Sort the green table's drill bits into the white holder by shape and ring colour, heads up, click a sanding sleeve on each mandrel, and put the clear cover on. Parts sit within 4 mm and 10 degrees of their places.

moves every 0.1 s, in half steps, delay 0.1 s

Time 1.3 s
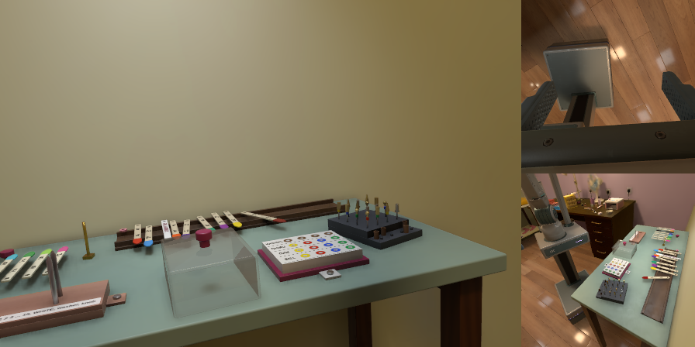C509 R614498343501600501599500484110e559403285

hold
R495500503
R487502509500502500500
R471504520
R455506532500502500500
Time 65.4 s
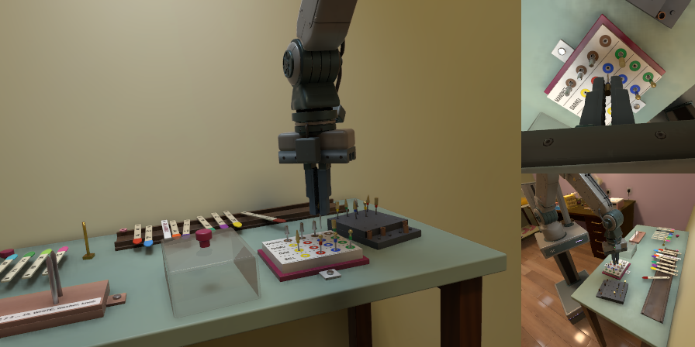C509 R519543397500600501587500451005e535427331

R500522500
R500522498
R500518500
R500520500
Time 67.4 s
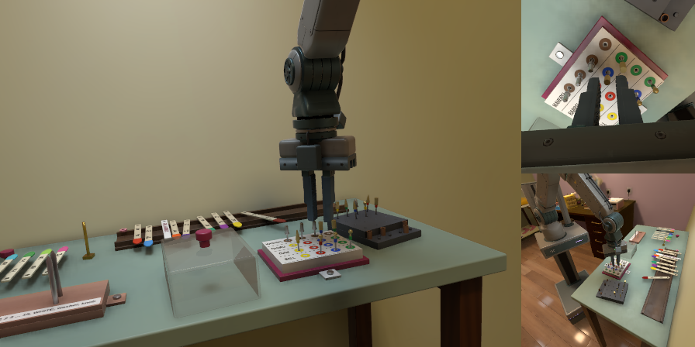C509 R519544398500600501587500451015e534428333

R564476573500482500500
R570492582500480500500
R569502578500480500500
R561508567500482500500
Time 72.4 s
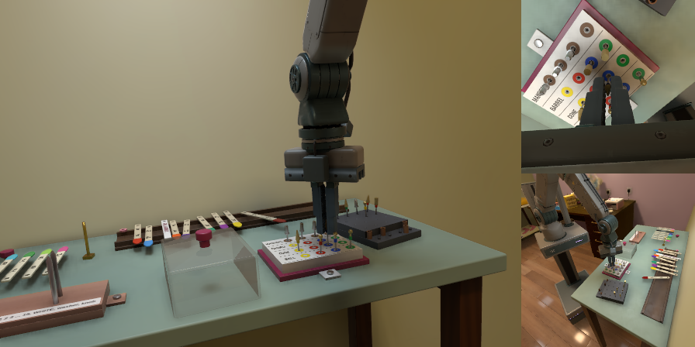C509 R520549391500600501588501452005e534427331

hold
hold
R500500500500502500510
hold
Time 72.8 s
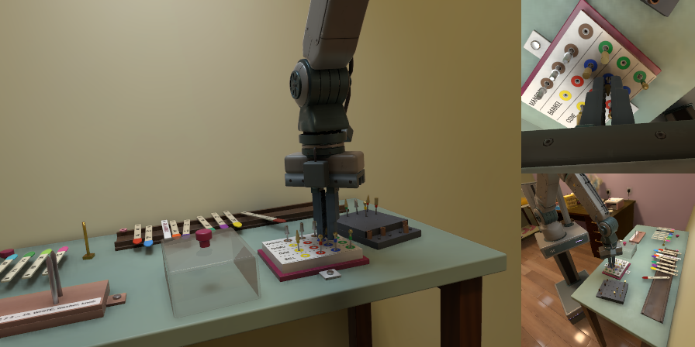C509 R520550391500600501588501452005e534428332

hold
hold
R500498500
R500492500
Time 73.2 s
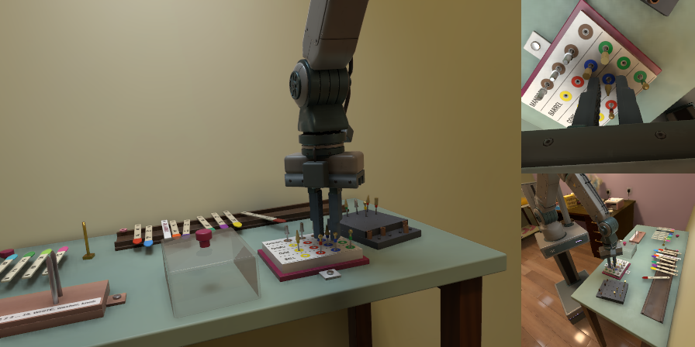C509 R520551391500600501587501451015e534428332

R500484500
R500470500
R505458505500498500500
R522452526500494500500
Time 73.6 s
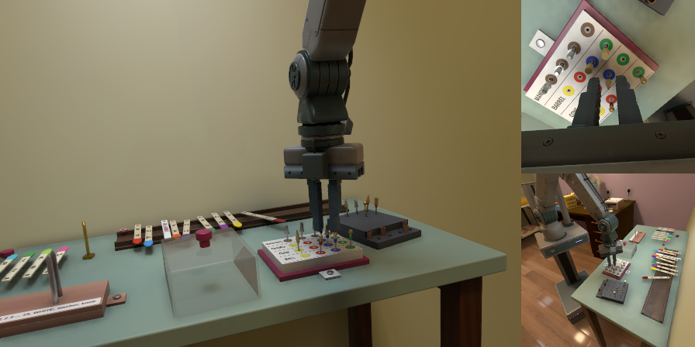C509 R520546391500600501587501451015e534426330

R539458551500490500500
R556476572498486500500
R564492583498486500500
R567500586500486500500
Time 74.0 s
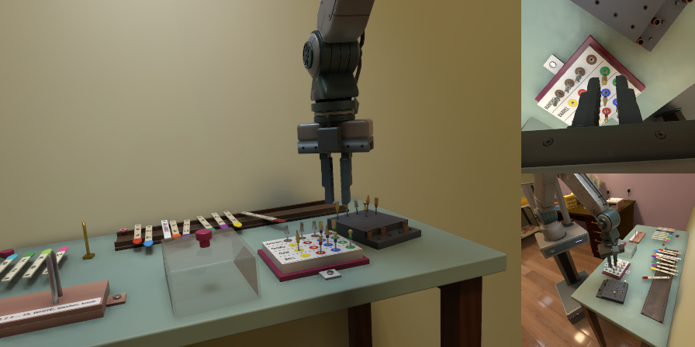C509 R528539402500600501591500458015e539427331

R564502585502484500500
R559504578502484500500
R550508567500488500500
R536514546500492500500
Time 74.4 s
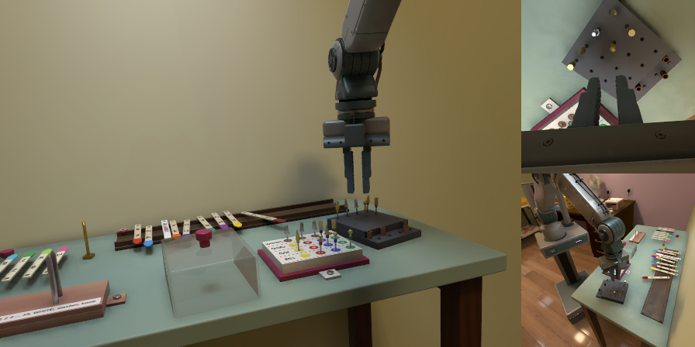C509 R541539419500600501595500468015e546437341

R519516523
R506512507
hold
hold
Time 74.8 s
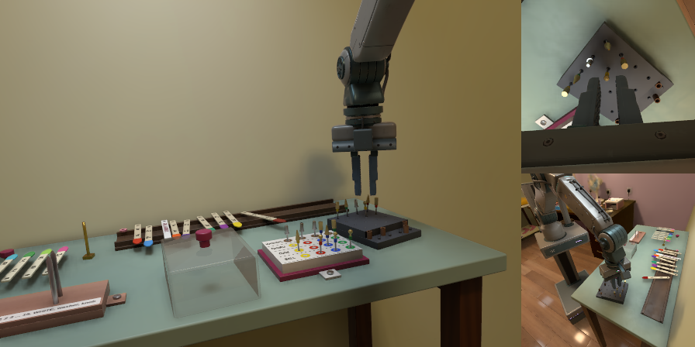C509 R545542423500600501595500470015e548444345

hold
R500512500
R500528498e507512507
R500536498
R500534498
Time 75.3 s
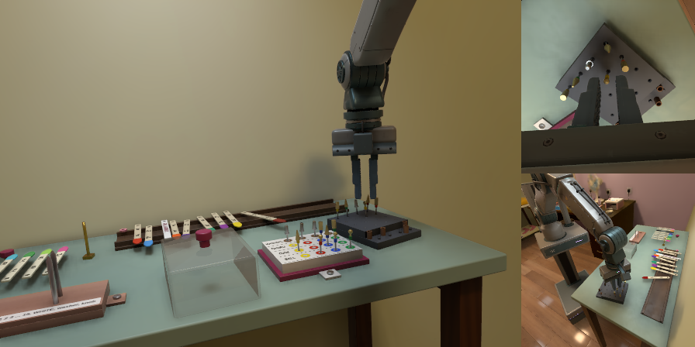C509 R545545423500600501595500470015e549445346

R500520500
R500508500
hold
R500500500500500500485
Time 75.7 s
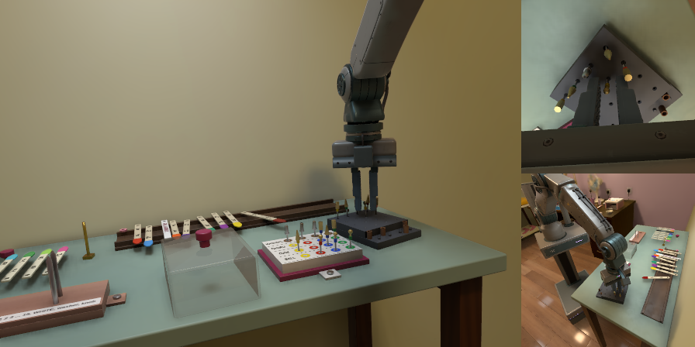C509 R544549423500600501595500470015e549447347

R500500500
hold
hold
R500494500
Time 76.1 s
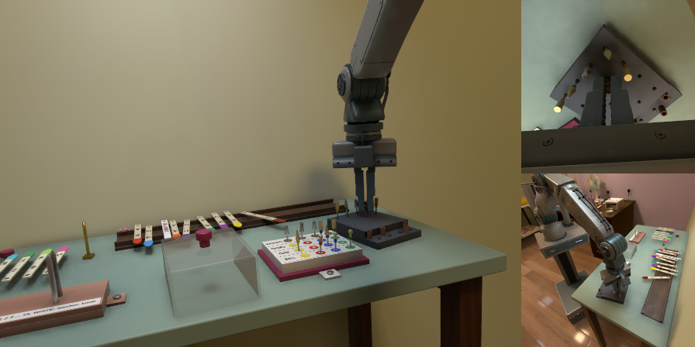C509 R544549423500600501595500470005e549447347

R500484500
R500462500
R500438500
R489430486500502500500
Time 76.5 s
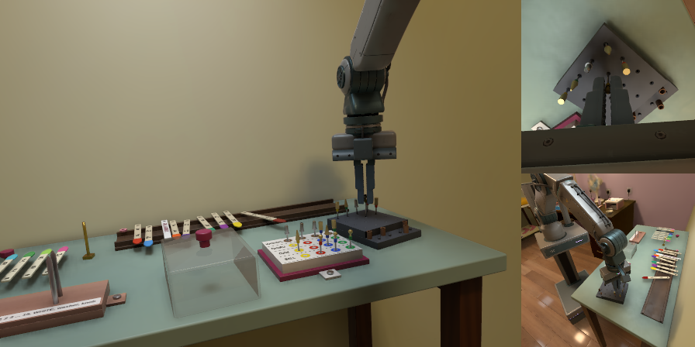C509 R544544423500600501595500470005e549445346

R465440456500506500500
R441460430500510500500
R427480415500512500500
R424496409498512500500
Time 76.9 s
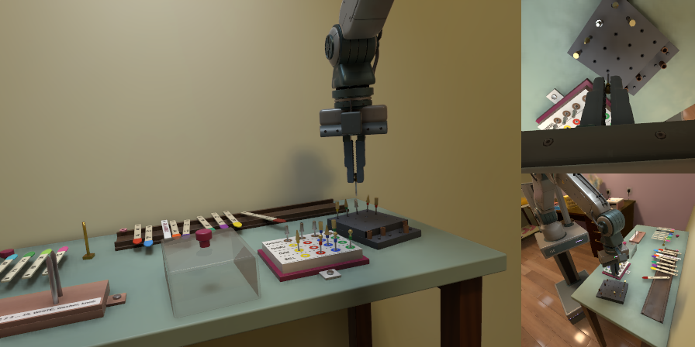C509 R536534414500600502594500465005e546434338

R424500409498512500500
R424500409500514500500
R424500409500514500500
R429510414500512500500
